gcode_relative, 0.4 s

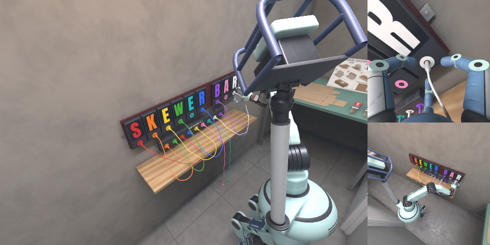R 601 -455 1000, 100 -5 -7, -8 -29 -95, 54, tips 0 -34 136, 30 17 136, -31 18 136. Base. Camera -203 681 1661, 68 -47 -56, -62 -78 -10

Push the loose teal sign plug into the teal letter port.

G91 G1 X-63.5 Y6.3 Z-15.2 A3.4 B2.2 C-1.2 S54.3
